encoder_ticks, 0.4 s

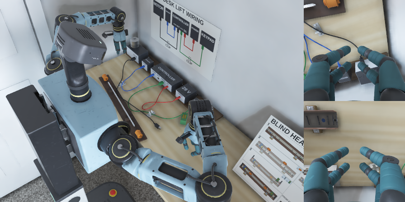R joints 113 74 -109 134 96 -88 -32, 354 -248 193, 0 0 -100, 0 100 0, 20, tips 19 -18 131, 19 18 131, -19 18 131, -19 -18 131. L joints 107 64 -123 65 -76 78 67, 507 517 141, 0 0 -100, 34 94 0, 12, tips 19 14 131, 19 -14 131, -19 -14 131, -19 15 131. Torso joints 665. Base. Camera -169 -679 1142, 42 55 -72, 80 -60 0
3329,2891,807,3567,3140,1051,1685,20,19,-18,131,19,18,131,-19,18,131,-19,-18,131,3269,2781,652,2788,1184,2933,2811,12,19,14,131,19,-14,131,-19,-14,131,-19,15,131,665,0,0,2048

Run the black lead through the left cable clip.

3328,2891,807,3567,3140,1051,1685,20,19,-18,131,19,18,132,-19,17,132,-19,-17,131,3250,2808,673,2846,1154,2920,2469,0,19,7,131,19,-8,131,-19,-6,131,-19,9,131,665,0,0,2048
